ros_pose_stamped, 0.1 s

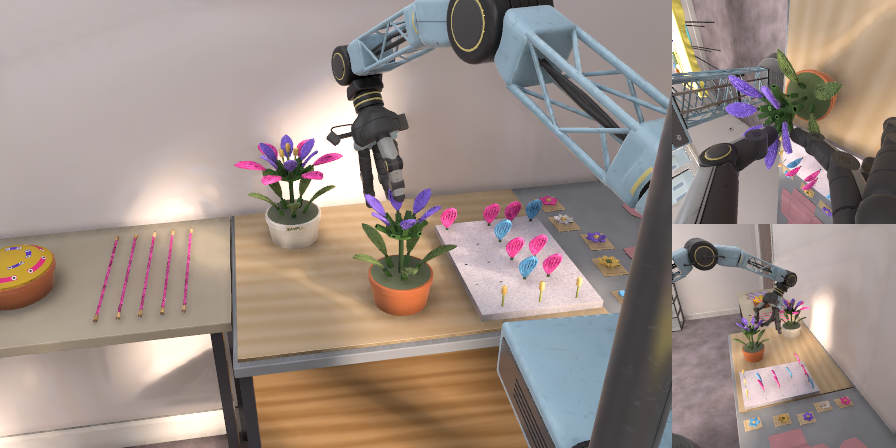R 731 268 233, -61 -20 -76, 77 4 -63, 16, tips 0 -21 176, 30 124 157, 0 18 178, -30 120 162. Camera -433 467 864, 86 -6 -51, -9 -100 -3
pose: {position: {x: 0.7315, y: 0.2677, z: 0.2326}, orientation: {x: -0.625, y: -0.701, z: 0.296, w: 0.175}}
gripper: {position: 0.0160}
thumb: {thumb_x: 0.0000, thumb_y: -0.0209, thumb_z: 0.1763}
index: {index_x: 0.0303, index_y: 0.1242, index_z: 0.1573}
middle: {middle_x: 0.0000, middle_y: 0.0184, middle_z: 0.1782}
ring: {ring_x: -0.0303, ring_y: 0.1197, ring_z: 0.1615}

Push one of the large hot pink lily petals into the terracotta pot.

pose: {position: {x: 0.7320, y: 0.2680, z: 0.2329}, orientation: {x: -0.625, y: -0.701, z: 0.296, w: 0.175}}
gripper: {position: 0.0165}
thumb: {thumb_x: 0.0000, thumb_y: -0.0212, thumb_z: 0.1762}
index: {index_x: 0.0303, index_y: 0.1240, index_z: 0.1574}
middle: {middle_x: 0.0000, middle_y: 0.0186, middle_z: 0.1781}
ring: {ring_x: -0.0303, ring_y: 0.1243, ring_z: 0.1574}
